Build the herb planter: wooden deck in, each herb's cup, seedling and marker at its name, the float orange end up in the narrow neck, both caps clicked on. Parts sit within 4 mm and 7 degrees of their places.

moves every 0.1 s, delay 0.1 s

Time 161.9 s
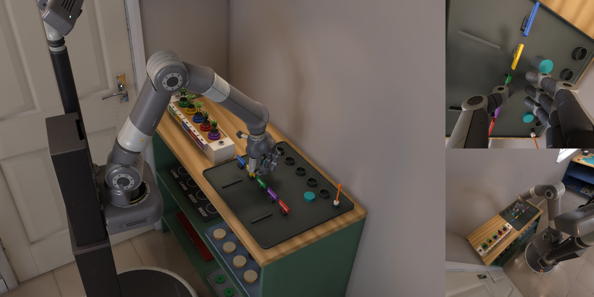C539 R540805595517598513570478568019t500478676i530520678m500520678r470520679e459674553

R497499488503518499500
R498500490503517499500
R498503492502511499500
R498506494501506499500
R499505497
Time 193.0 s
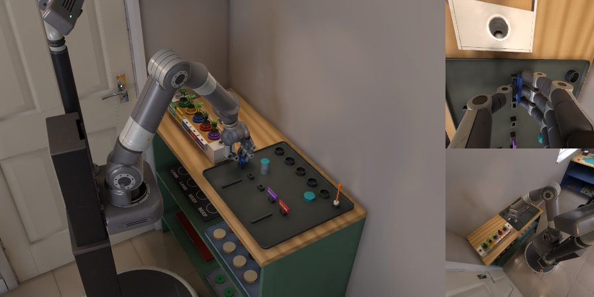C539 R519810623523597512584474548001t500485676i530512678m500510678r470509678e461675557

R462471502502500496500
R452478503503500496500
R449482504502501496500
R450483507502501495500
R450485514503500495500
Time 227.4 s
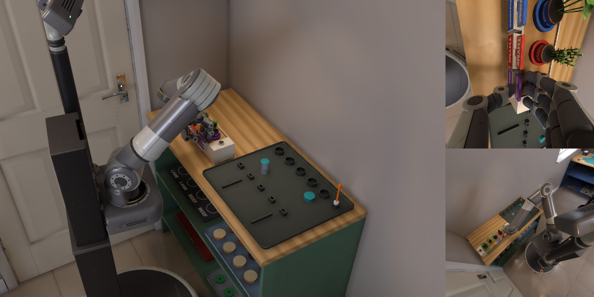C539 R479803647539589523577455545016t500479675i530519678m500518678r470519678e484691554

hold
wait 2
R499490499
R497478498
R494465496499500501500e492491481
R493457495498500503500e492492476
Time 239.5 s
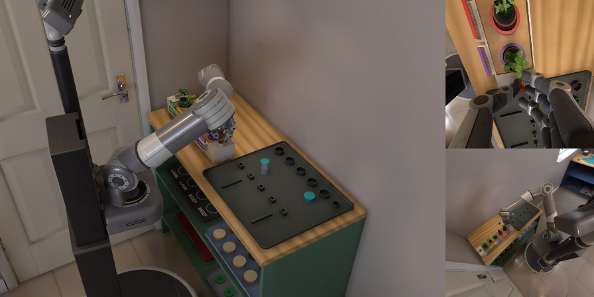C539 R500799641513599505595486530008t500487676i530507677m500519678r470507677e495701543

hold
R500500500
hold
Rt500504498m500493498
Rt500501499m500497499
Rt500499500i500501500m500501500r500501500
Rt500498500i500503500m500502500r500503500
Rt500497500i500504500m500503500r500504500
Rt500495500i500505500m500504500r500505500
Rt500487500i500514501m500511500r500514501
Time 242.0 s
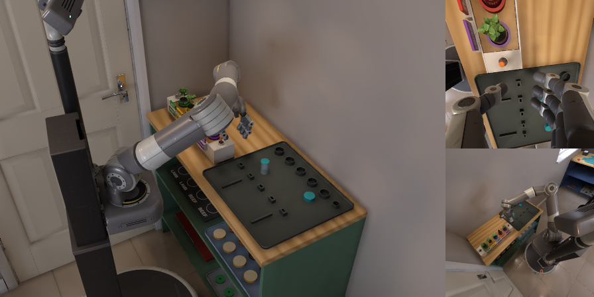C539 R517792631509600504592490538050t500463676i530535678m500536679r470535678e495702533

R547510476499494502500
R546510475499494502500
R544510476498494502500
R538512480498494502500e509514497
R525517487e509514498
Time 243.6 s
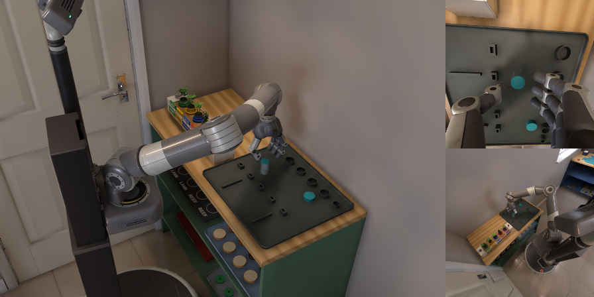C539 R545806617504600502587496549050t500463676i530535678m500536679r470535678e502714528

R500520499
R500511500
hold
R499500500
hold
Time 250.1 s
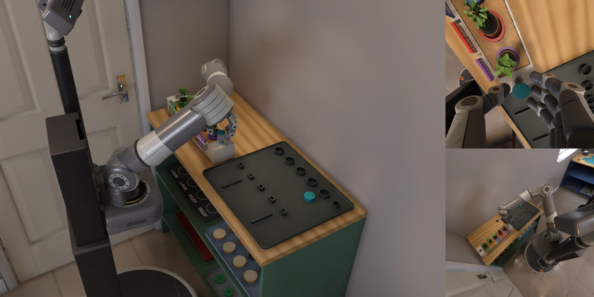C539 R499795642508600500600492503040t500469676i530528678m500532679r470528677e493699546

R503486499501500505500
R502487499500500505500i500501500
R501492500500500503500e503503498
hold
hold
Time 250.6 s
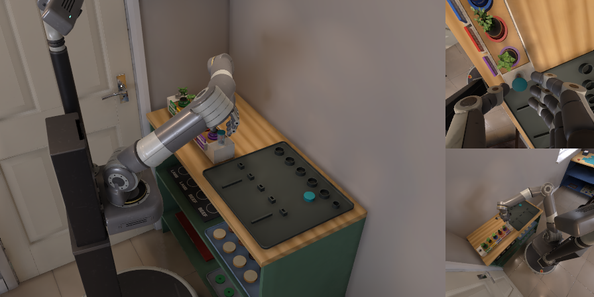C539 R500789641500600500600500503040t500467676i530530678m500531678r470530678e494700544

hold
R500500500t500504500i500497500m500496500r500496500
Ri500496500r500495500
Rt500505500m500496500r500495500
Rt500504500i500496500m500496500r500495500
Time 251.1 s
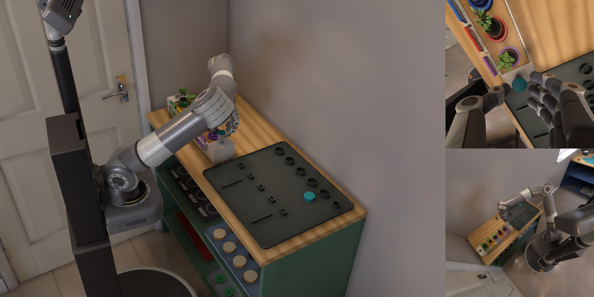C539 R500789641500600501600500503034t500470676i530527678m500528678r470527678e494700544

Rt500504500i500496500m500496500r500495500
Rt500504500i500496500m500496500r500495500
Rt500504500i500496500m500496500r500495500
Rt500504500i500496500m500496500r500495500
Rt500504500i500496500m500496500r500495500
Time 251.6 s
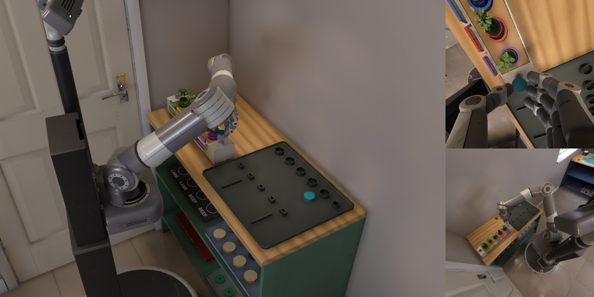C539 R500789641500600501600500503023t500476676i530522678m500522678r470520678e494700544

Rt500504500i500496500m500496500r500495500
Rt500504500i500496500m500496500r500495500
Rt500504500i500496500m500496500r500495500
Rt500504500i500496500m500496500r500495500
Rt500504500i500496500m500496500r500495500
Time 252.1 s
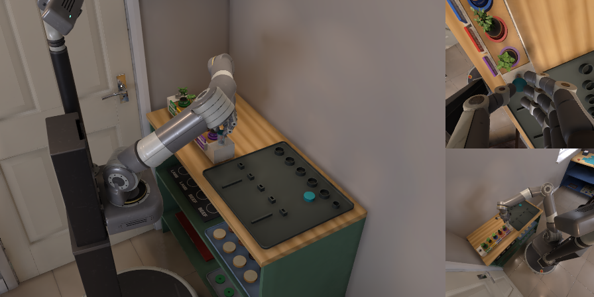C539 R500789641500600501600500503012t500481675i530516678m500517678r470513678e494700544

Rt500504500i500496500m500496500r500495500
Rt500504500i500496500m500496500
Rt500504500i500496500m500496500
Rt500504500i500496500m500495500
Rt500504500i500496500m500495500
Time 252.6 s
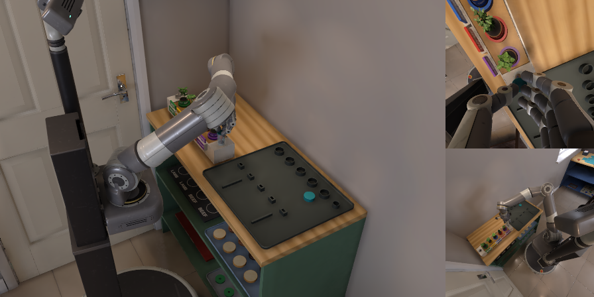C539 R500789641500600501600500503000t500487675i530510678m500510678r470507678e494700544

Rt500502500i500500501m500499500
Rt500507497i500497499m500496498r500496498
Rt500511495i500495497m500494497r500493497
Rt500513494i500493497m500492497r500493497
Rt500506497i500498499m500495498r500498499
Rt500499501i500503502m500498500r500504502
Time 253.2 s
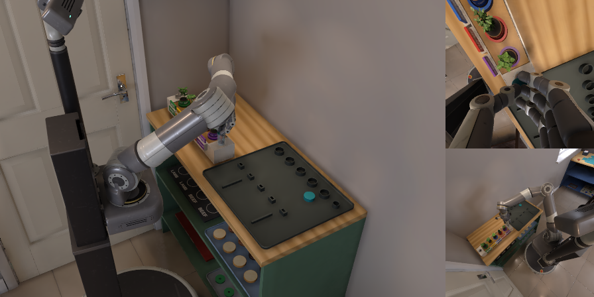C539 R500789641500600501600500503000t500492674i530503676m500510678r470501675e494700544

Rt500498500m500498499
hold
hold
hold
R500503500t500501500
R500507500t500502500m500497500
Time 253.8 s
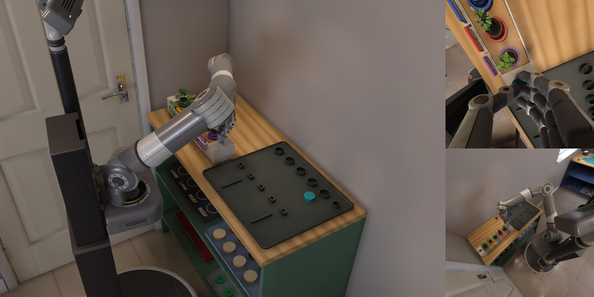C539 R500789641500600501600500503000t500489675i530507678m500510678r470505678e494700544

R500508500
R500509500t500507498i500498499m500495499r500497499
R500512500t500518491i500492496m500489496r500491496
R500515500t500529484i500486493m500483493r500486493
R500516500t500528483i500487493m500482492r500487493
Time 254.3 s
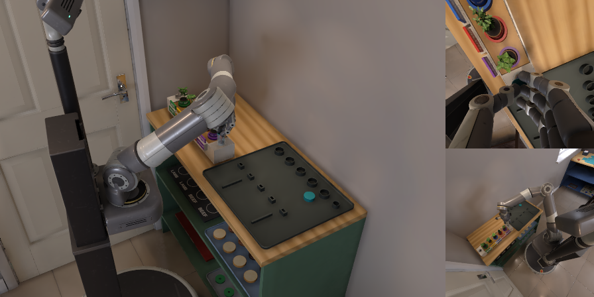C539 R500790641500600501600500503000t500492674i530502675m500509677r470500675e494700545

R499517501i500492496m500482493r500493496
R500517501t500524485i500497499
Rt500523486
hold
hold
R501505501t500517490i500505502m500484496r500504502
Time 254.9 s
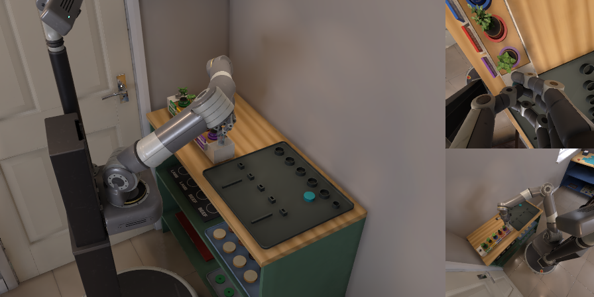C539 R500791641501600501600499503000t500496672i530492671m500512675r470491670e494700545

R502495500t500496499i500522506m500501501r500522507e500500497
R505487498500499501500t500472504i500534507m500516502r500535508e498498495
R506484495500497501500t500464504i500536505m500524501r500538505e497496493
R511491491500491500500t500467503i500525502m500523501r500525502e499498491
R517500488500486500500i500519501m500516500r500520500e502502488
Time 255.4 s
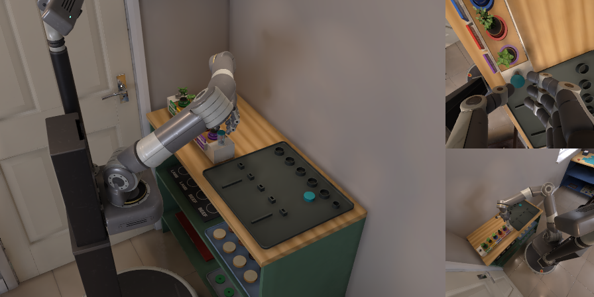C539 R503786639500600500600500510042t500467676i530530678m500533678r470529678e493699542

R521505484500483500500e504506485
R523506482500482500500i500506500r500507500
R524506482500482500500
R525506482500482500500
R524506482500481500500
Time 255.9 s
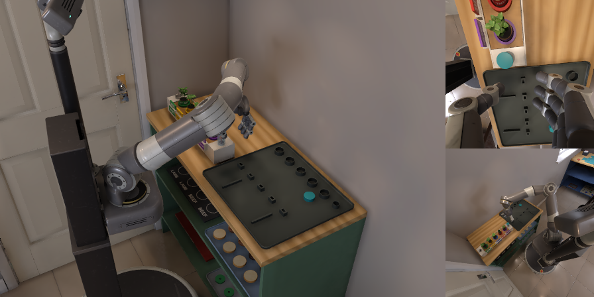C539 R515789630500600501591500542059t500457676i530540678m500540678r470540678e495702534

R523506482500481499500
R524506482500482499500e504508486
R524506482500482500500
R525507482500482500500
R524506482500482500500
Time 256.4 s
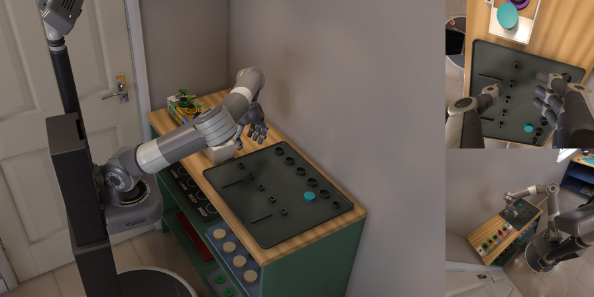C539 R527792621499600501572500569060t500457676i530540678m500540678r470540678e496706528

R523505482500481499500
R524506482500481499500
R524507482500482500500e504510490
R524506483500482500500e504511491
R524506482500482500500
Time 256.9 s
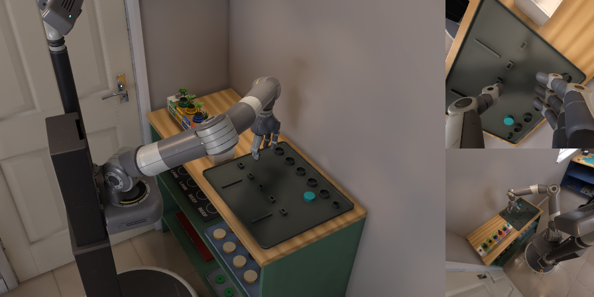C539 R541795611499600502543499590060t500457676i530540678m500540678r470540678e498709523

R524506482500482499500
R524506482500481499500
R524506482500481500500
R524506483500482500500
R524506483500482499500e504510495
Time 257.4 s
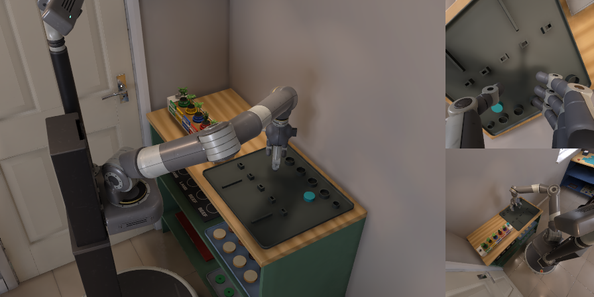C539 R554798601498600502509498600060t500457676i530540678m500540678r470540678e499713520

R524506482500482499500
R524506482500482500500
R523505483500482500500
R523506483500481499500
R524506482500481499500
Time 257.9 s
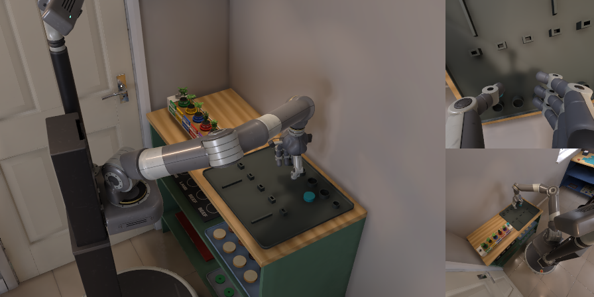C539 R567802591498600502474498596060t500457676i530540678m500540678r470540678e501718518

R525506481500482499500e506511500
R524506482500482499500e506512499
R523506483500482500500
R519506486500483500500
R514508490500485499500
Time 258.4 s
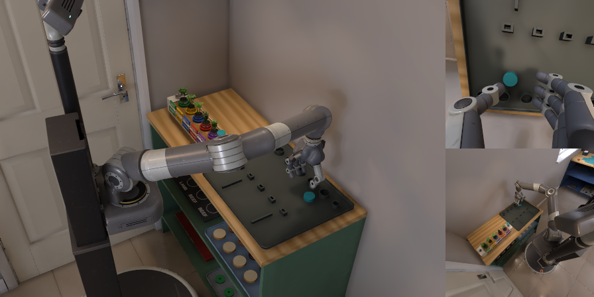C539 R581805580497600502439497580060t500457676i530540678m500540678r470540678e505725520

R510513493500492499500
R507518495
R504513497
R501504499
hold
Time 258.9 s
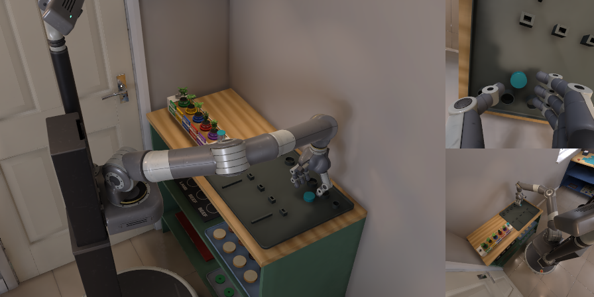C539 R585812578498600502434497575060t500457676i530540678m500540678r470540678e507728520

hold
hold
R500499500500499500500
hold
R500500500500500500500
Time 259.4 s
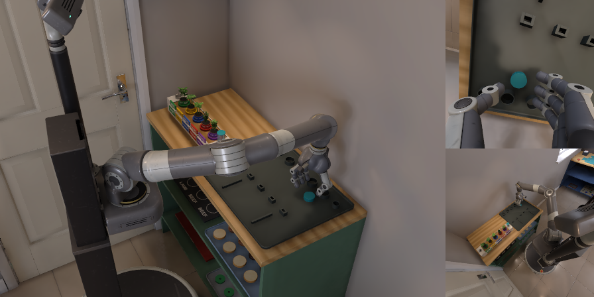C539 R585811578498600502433497574060t500457676i530540678m500540678r470540678e507728520

R500502500
R500511500
R500520500e504514496
R500525500e504515496
R501522500e503513497
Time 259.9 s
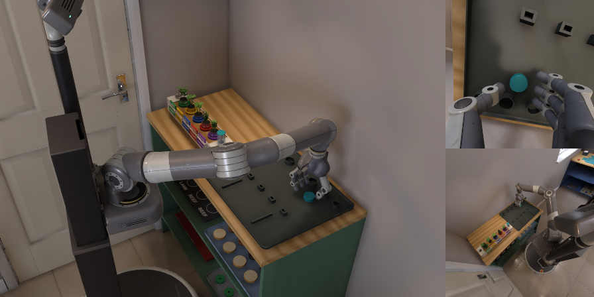C539 R585817578498600502434497575060t500457676i530540678m500540678r470540678e508731519

R500513501e501507498
hold
hold
hold
Rt500504500i500496500m500496500r500496500
Rt500512500i500488500m500488500r500488500
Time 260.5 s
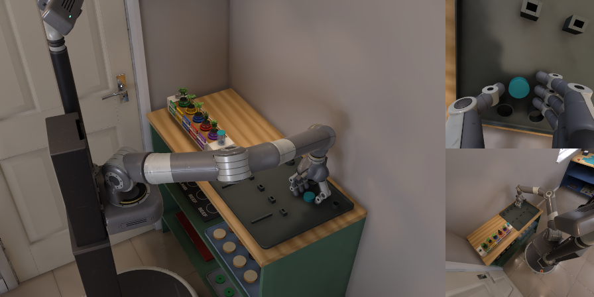C539 R585822578498600502433497575060t500457676i530540678m500540678r470540678e509734519

Ri500488500m500488500r500488500
Rt500504500i500499500m500499500r500499500
Rt500504499i500498499m500498499r500498499
Rt500506498i500497499m500496499r500497499
Rt500510498i500493499m500493499r500493499
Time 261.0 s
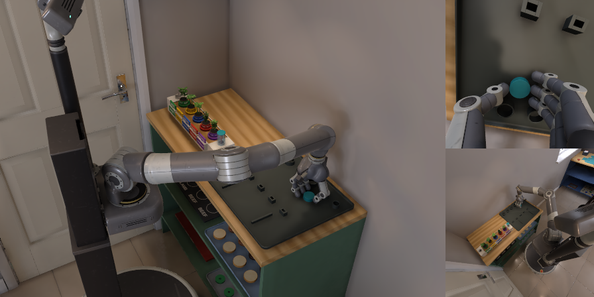C539 R585822578498600502433497575041t500467675i530531678m500532678r470531678e509734519

hold
Rm500493499
Rt500507498i500497499m500491498r500497499
Rm500490498r500498500
R500498500i500498500r500498500
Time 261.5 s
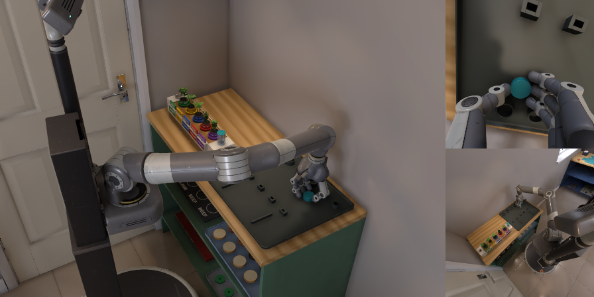C539 R585822578498600502433497575038t500471675i530525677m500532678r470524677e509734519

R500489500t500507499
R500476500
R499461501
R498451502t500507498i500499500m500488498r500499500e491476504
R492450509e491476505
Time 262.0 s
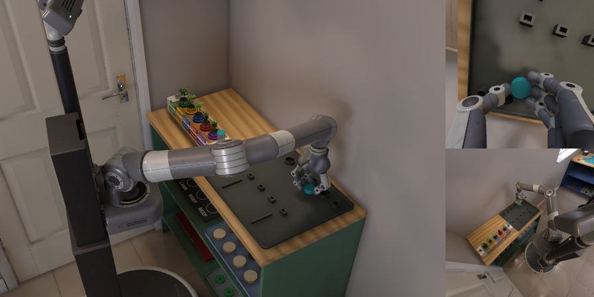C539 R584806579498600502434498575038t500471675i530523677m500532679r470523677e506726520

R485455517e490476506
R476466527500496500500e490478506
R469478535501493500500e492483505
R466487538501492500500e494487505
R465492539501493500500e496490507
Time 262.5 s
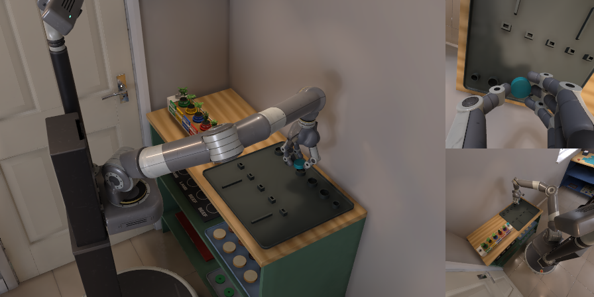C539 R573790592499600503429497570038t500471675i530523677m500532679r470522677e502716522

R465494540501493500500e498492509
R464495540501493500500m500488497e499494511
R464495540501493500500t500506499e499494513
R464494540501494500500e500495514
R464494540501494500500e501495516
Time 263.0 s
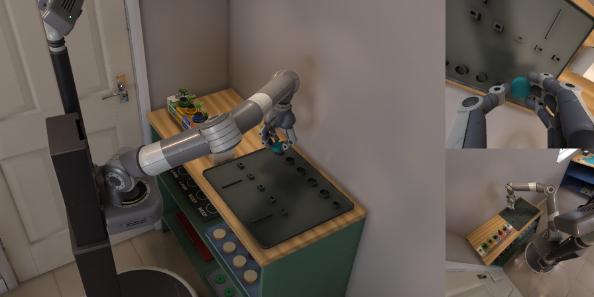C539 R551787616500600504419497559038t500471676i530523677m500532679r470522677e500711529

R465495540501493500500e501496518
R465494540501493500500m500490498e501497521
R464494539501494500500t500506498m500491498r500501500e501498522
R464494539501494500500t500505499e500498524
R464494540501493500500i500501501e500498526
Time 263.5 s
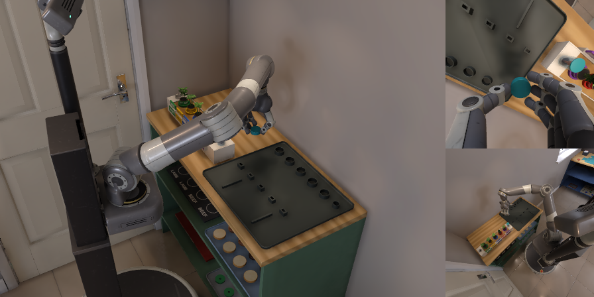C539 R533784636500600505413497549038t500471676i530523677m500532679r470523677e500709539

R465494540501493500500m500490498e500498528
R465494540501493500500i500501500e499499529
R465494539501494500500m500491498e497500530
R464495540501494499500t500505499e496500531
R464495540501493499500t500504499e495501533
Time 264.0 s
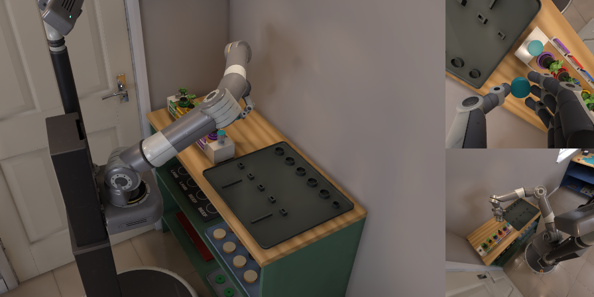C539 R513781658500600505408498538038t500470676i530524677m500532679r470523677e500708555

R464494540501493500500e493501534
R464494539501493500500t500505498e492502534
R465494539502493500500m500490497
R465495540502494500500t500506498i500499500
R465494540501494499500t500508498i500498500m500489497r500499500
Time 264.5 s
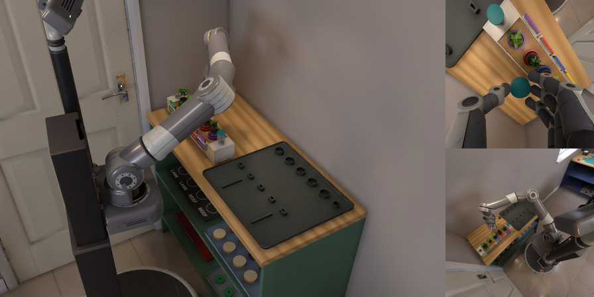C539 R492777683499600507403498525038t500470676i530524677m500531678r470523677e494709579

R464494540501493499500t500509498r500498500e483505538
R464494539501493500500t500510498e483509538
R465495539501494500500t500509498e478507538
R465494540502494499500t500507498m500490498e475506538
R464494540502493499500t500505498i500501500m500490498r500501500e472508538
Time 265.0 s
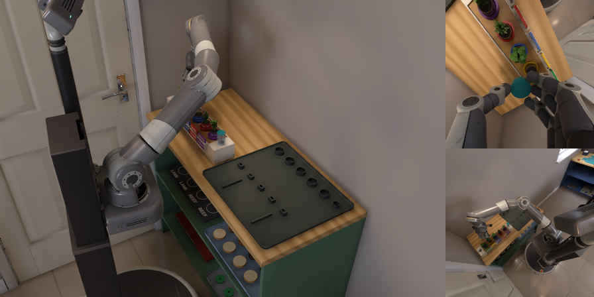C539 R474774703499600508401498513038t500471676i530522677m500532679r470521677e484711597

R465495539501493500500t500504499i500502500m500491498r500502500e469511538
R465497539502492499500t500502499m500492498
R466501538502491499500t500503499m500490498
R471510532500493500500t500506498i500499500m500489497
R477521526498497500500t500509498i500498500r500499500
